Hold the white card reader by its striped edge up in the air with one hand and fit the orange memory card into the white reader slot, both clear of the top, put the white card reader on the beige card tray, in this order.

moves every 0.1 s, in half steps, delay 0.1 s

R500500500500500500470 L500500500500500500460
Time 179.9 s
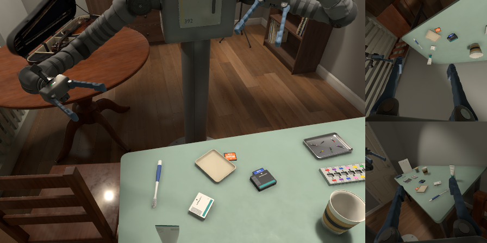C542 R423612401590507456455514412124e376618512 L555582439456573448581508442124e650583491

R506502490502500506500 L501502496498506494460
R516508473506500515500 L501504487496518485460
R539516451511500526500 L501512473494534470500
R565524431513500534500 L500522461493550458460
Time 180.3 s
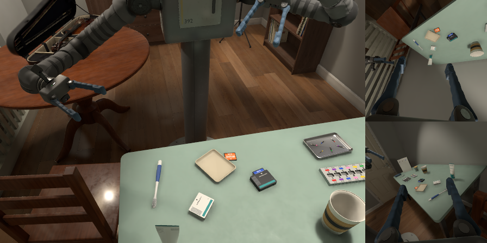C542 R424613399589511456455513412098e375617511 L555582438456574449579504438101e649582491

R587534421514502536500 L496538452492562453463
R598538418514502536500 L492552446491568451500
R605542421511502532500 L485568442491572451500
R606542423510502530500 L482580441494574452500
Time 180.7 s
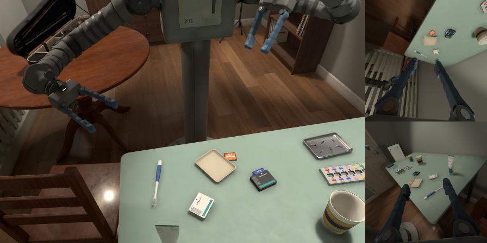C542 R436617389586529458453512412094e372609499 L555587431461582459557487419050e647577485

R608544424510502529500e537500395 L478592440494576454500
R611544425509502527500 L476600440495578458500
R613546427509502525500 L472606441498578461500
R615548426509502525500 L471612444499578463500
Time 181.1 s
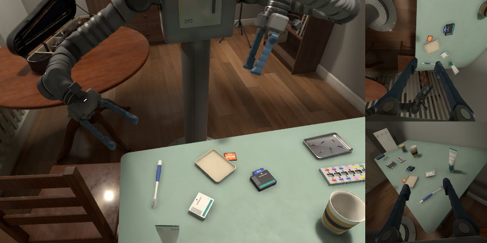C542 R454625375580546460451509413094e377608483 L551603421469591473509474404050e640574477

R616548428509500525500 L469614446500578467500
R616550430509500525500 L468616450501578471500
R617552432509500525500 L469616452504578474500e429516444
R615554433509500525500 L469618454506580476500
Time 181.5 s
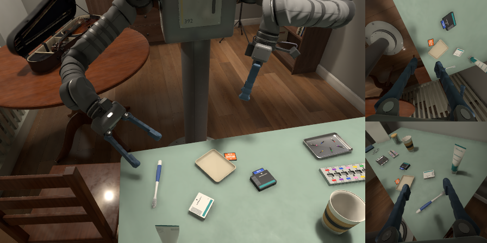C542 R472633364573557463450507413094e389610466 L546621412477596485464478409050e631574467

R615556435509500527500 L470620456507582478500
R613558435509500527500 L470620458507584480500
R612560438510500529500 L472618464510584483500
R610564438510500530500 L475614467512586484500
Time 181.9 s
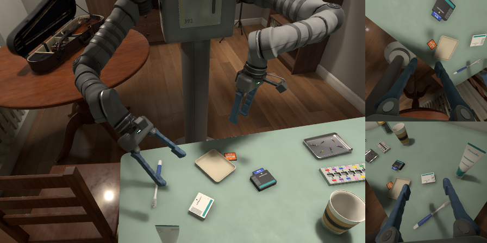C542 R487641355566567466450505413094e405610450 L542637406484599497430487429050e619576458

R607572441511500532500 L478608473513586488500
R603580444514500536500 L484598477516586490500
R585580455514500536500 L488584485515576494500
R562574469511500532500 L491568490512560497500
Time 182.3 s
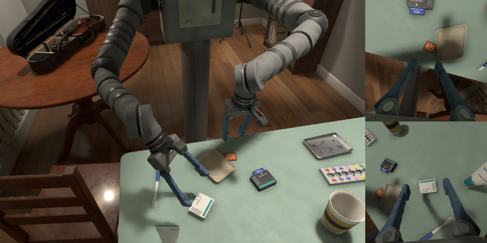C542 R506654345553580472450503413094e427606437 L538656401495599512404498473050e603578451

R535556483506500523500 L497548495508538498500
hold
R507516496502502508500
L500504500500504500500
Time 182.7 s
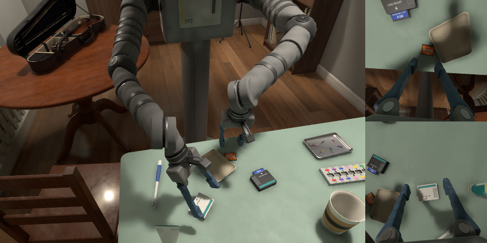C542 R512662341543587476450500413094e444601431 L538664400499598518400500494050e593580448

R502502499501500502500
R500500500
hold
R500500500500500500485
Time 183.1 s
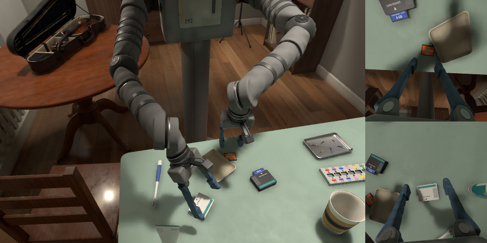C542 R512663341542588476450500414094e446601431 L538664400499598518400500496050e593581448

R500508500 L500508500
R501520502 L500522500
R501536502 L500538500e495530503
R499548502 L499550502
R499550502 L499550502
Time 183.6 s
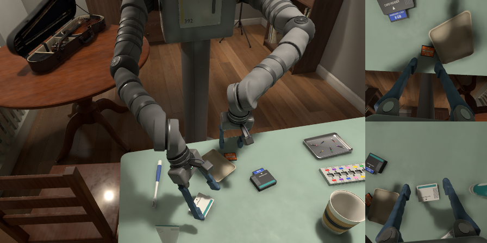C542 R512665342542588476450500414085e446602431 L538667400499598518400500496050e593582448

R499542502 L501544502
R500532500 L502532499
R500522500 L502524499
R500516500 L499516498
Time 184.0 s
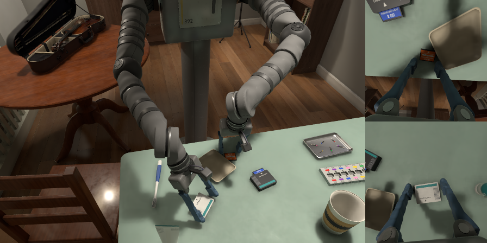C542 R512671342542588476450500414079e448604432 L537673400499598518400500496050e591587449

R500510500
L500506500
hold
hold
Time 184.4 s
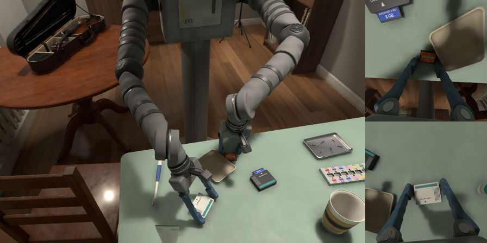C542 R512674342542588476450500414079e449605432 L538675400499598518400500496050e591588449

R500502500500500500479
hold
hold
hold
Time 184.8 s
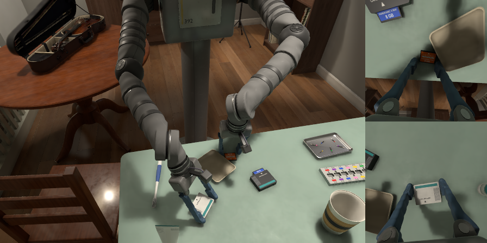C542 R512674342542588476450500414072e449605432 L538675400499598518400500496050e591588449

hold
hold
R497484503502506499500
R492468508502516501500e466504505
R482456519505538505500e444508508
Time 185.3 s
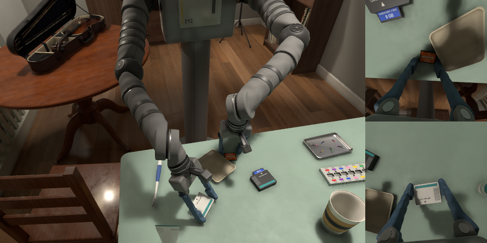C542 R512673342541588475448500414068e449605432 L538675400499598518400500496050e591588449

R473456532510560508500e437510510
R466462542511576510500e430500510
R458470552508584508500e429484504
R454484560506588507500e430468500
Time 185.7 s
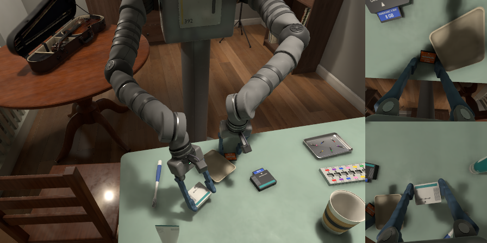C542 R508666347529590468425501434068e440606434 L538675400499598518400500496050e591588449

R451494565503590505500e439454495
R451506565499590502500e452450492
R450516563496590501500e468448490
R453526556492590500500e488452487
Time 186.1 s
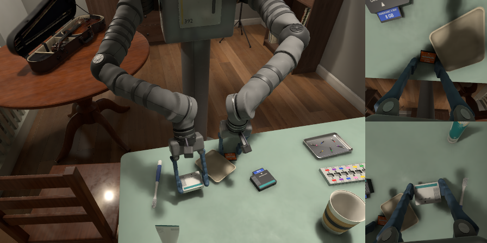C542 R500665357509591459403499477068e429601434 L538675400499598518400500496050e591588449

R459534548487586499500e508456483
R468538535488568501500e518466483
R479538524492544500500e519474487
R487530514496524501500e516482490
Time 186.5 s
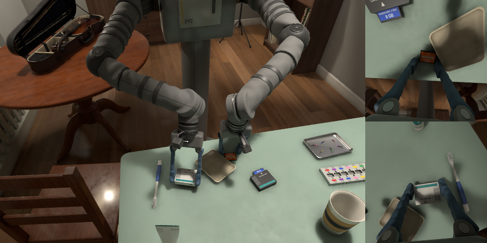C542 R494670364490588453402500520068e428594432 L538675400499598518400500496050e591588449

R493522506e511486493
R499512502
hold
hold
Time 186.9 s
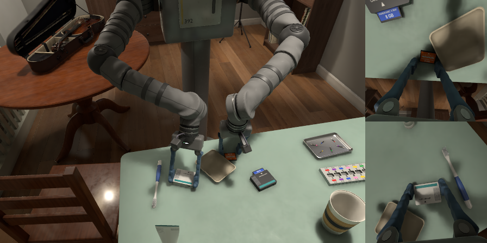C542 R493674365487587453404500526068e430592430 L538675400499598518400500496050e591588449

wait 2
R500500500500500500510
hold
R500502500502504499500
R498502501506510498500e513484493
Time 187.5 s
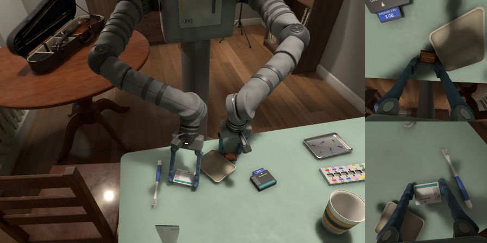C542 R493674366487587453404500527077e430592430 L538675400499598517400500496050e591588449

R498502501511520495500e524472488
R496502501519532493493e531464484
R494502502526540489500e534474487
R495502503533544483500
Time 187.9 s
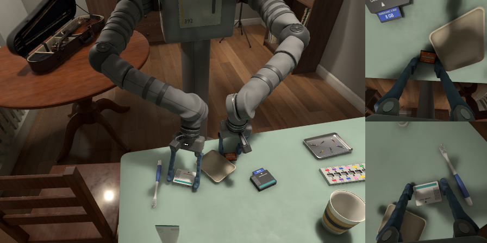C542 R493674366485590459406500535078e433588429 L538675400499598517400500496050e591588449

R493504504536544480500
R495504505537544476500
R495504505538544471497
R495504505539544467500
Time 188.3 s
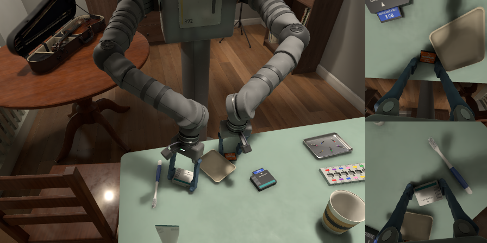C542 R492675366486597480417500556073e437588428 L538675400499598517400500496050e591588449

R495502505538546465500
R495502505537546461500
R495500505534544458496
R495500505533544454509
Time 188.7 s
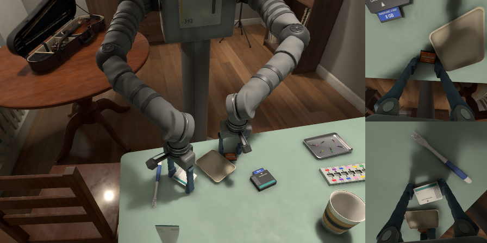C542 R491675367502600502434500575072e438590428 L538675400499598517400500496050e591588449

R497498505528540456500
R497498505523536461500
R499496502515520471500
R498496501510500483500
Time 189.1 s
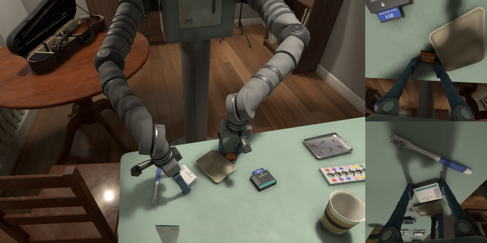C542 R491675368525596514450500587072e435595430 L538675400499598517400500496050e591588449

R500498500504486493500
R500498500501486498500
hold
hold
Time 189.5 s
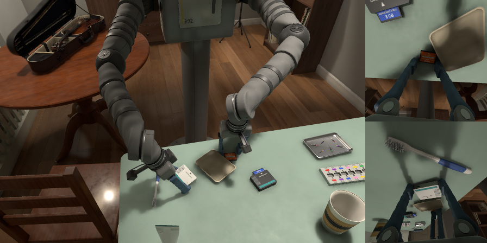C542 R490674368534592519451500587072e436595430 L538675400499598518400500496050e591588449

hold
hold
R500502500500492500510
R500500500500482500506 L500504500
R500500500500476500500
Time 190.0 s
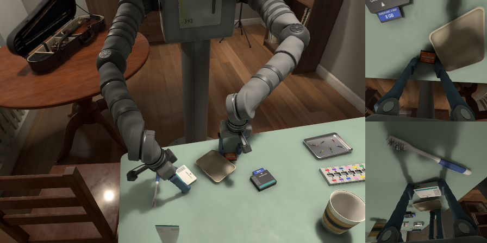C542 R490674368534592520449500586072e437595430 L538675400499598517400500496050e591588449

R501498502500474500500
R500500500500480500500
hold
R500500500
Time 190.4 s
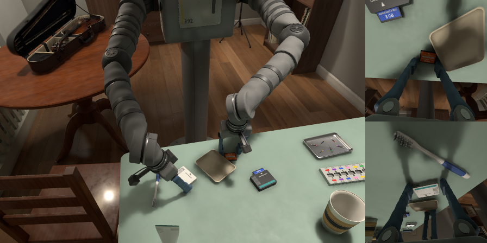C542 R490674368531592524440500580078e442594429 L538675400499598518400500496050e591588449

hold
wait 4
R500502500500500500480 L500504500500500500490
L500504500500500500490
L500504500500500500490
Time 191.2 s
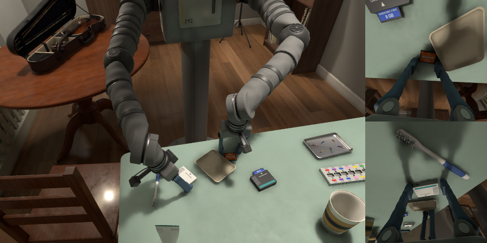C542 R490674368530592525437500577078e443594429 L538675400499598518400500496050e591588449

R500500500
L498504501500500500496
hold
L498504501500500500495
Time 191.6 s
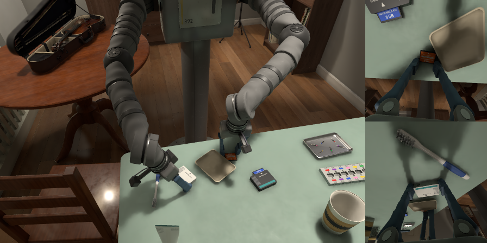C542 R490674369530592525437500577069e443594429 L538675400499598517400500496040e591588449

hold
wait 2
R500480500 L509486510
R502458501 L518466520500502500500
R505428505494496500500 L528438534494510500500
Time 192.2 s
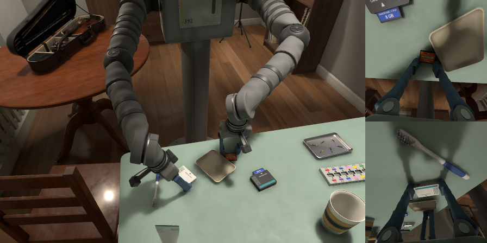C542 R490674369530592525437500577069e443594429 L538675400499599517400500496040e591588449

R511408510487492499500 L531418546487522499500
R519396518481486499500 L519408557478538495500
R528394528477482498500 L500410562471552491500e564430516
R539400537471480499500 L468422550465562486500
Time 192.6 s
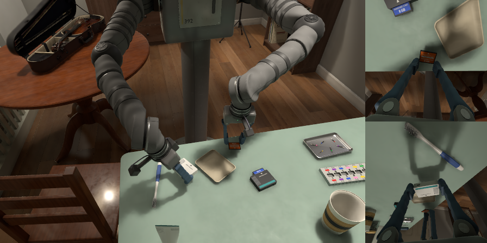C542 R492661370529593520434504575069e433588429 L542664406501599510400501505040e603580451

R548410547469478500500 L440438530462568483500
R557426559465474501500 L417452499466566480500
R563444566464472503500 L407460471470560481500
R559466565470478504500 L420468455479540485500e408446472
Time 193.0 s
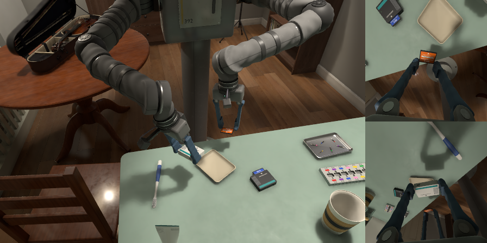C542 R499647376527596507426516565069e422582431 L535653412509599489408513537040e604570451

R548486556480484501500 L438476452488522493500e425460481
R531496537 L464486466
L480492480
hold
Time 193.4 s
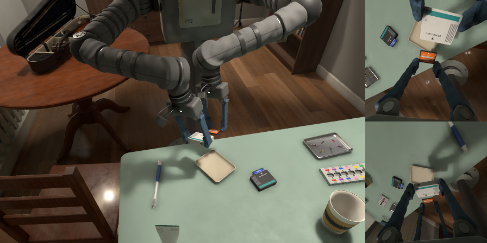C542 R506643385525597497420523555069e419581432 L524649406513597479417522551040e591563447

hold
hold
hold
L499496498498500499500
L497494497497498497500
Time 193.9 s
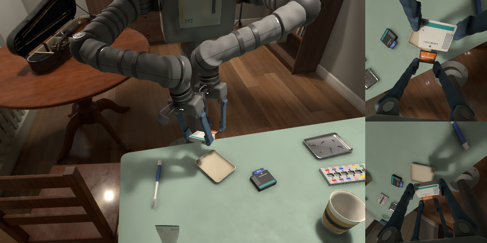C542 R507643386526596496419524554069e419581432 L523649404512597478417522551040e590563447

L494492493
L494494491
hold
R500500500 L497498497
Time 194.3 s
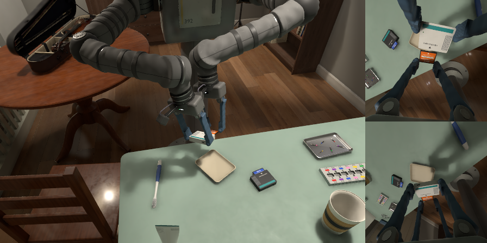C542 R507643386526596496419524554069e419581432 L522648404514596477417524551040e588562447

hold
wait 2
L498500499
hold
L497498497
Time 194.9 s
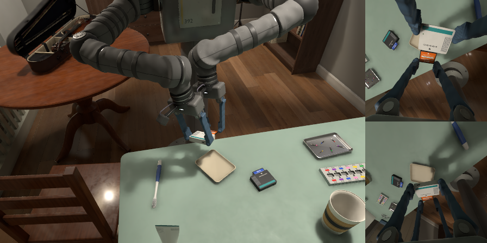C542 R507643386526596496419524554069e419581432 L522648403514596477417524550040e588562446

L497498495
L497498495
L497498495
L496498493
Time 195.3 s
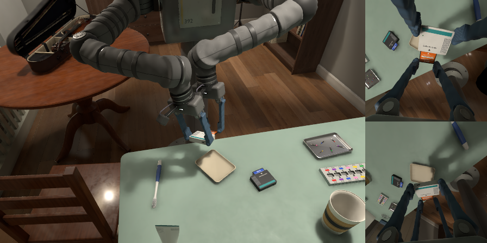C542 R507643386526596496419524554069e419581432 L521647403514596477417524550040e587562446

L494496491
hold
hold
hold
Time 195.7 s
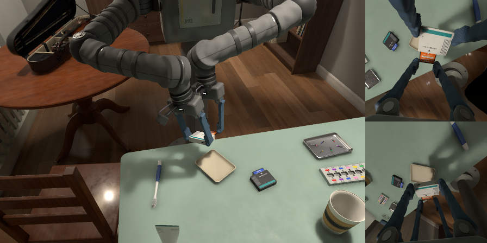C542 R507642386526596496419524554069e419581432 L521647402514596477417524550040e586562446

hold
hold
L497500497500500500490
L496498493
L493496489
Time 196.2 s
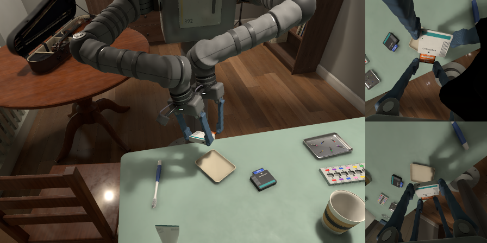C542 R507643386526596496419524554069e419581432 L520647401514596477417524550039e586561446

L490494486
L488494485
L487492481
L487494481
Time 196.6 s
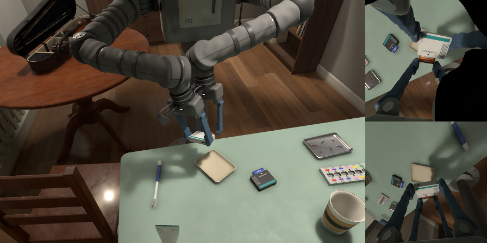C542 R507642386526596496419524554069e419581432 L519646399514596477417524551039e584561446

L487492481
L485492481
L485492481
L488492485
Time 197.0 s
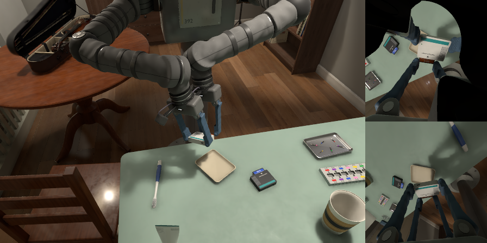C542 R506642385526597495419524554069e419581432 L518646398515597478417524550039e582561446

hold
L497496497
L503498503
L507500511
